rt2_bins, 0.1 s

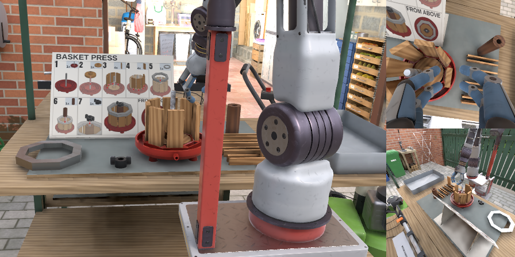R 736 121 203, 44 -1 -90, 19 -98 10, 36, tips 18 -27 146, 18 25 146, -18 25 146, -18 -25 146. Base. Camera -410 334 472, 94 -16 -31, -16 -99 5

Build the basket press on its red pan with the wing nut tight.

0 126 125 132 112 129 155 183 128 128 128 128 128 128 128 128 128 128 128 128 128 128 128
